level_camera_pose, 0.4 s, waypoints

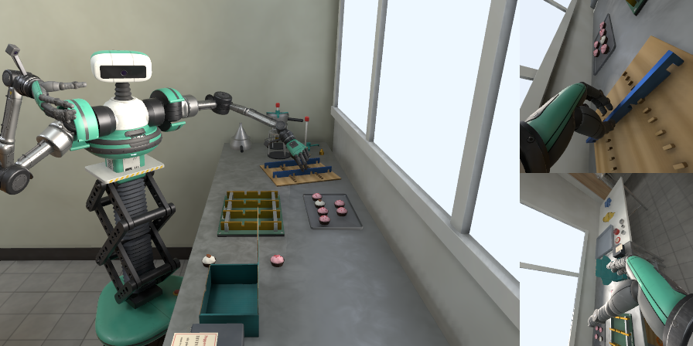R -502 164 1064, 100 4 8, 5 40 -92, 96, tips 15 -12 123, 21 106 124, 4 106 125, -13 107 122, -28 104 102. L 201 615 1744, 43 90 1, -27 12 96, 17, tips 15 -31 124, 24 -63 125, 6 -63 125, -10 -40 66, -22 -39 60. Base. Camera 660, 0 35 94, 100 0 0
R374541516600504508505540408096t500500500i500500500m500500500r500500500l500500500 L550654686543590501473512596017t500500500i500500500m500500500r500500500l500500500 B500500500

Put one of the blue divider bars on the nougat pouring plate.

R374541516600504507505540408096 L550657686543590500474512596016i500501500m500501500l500499499
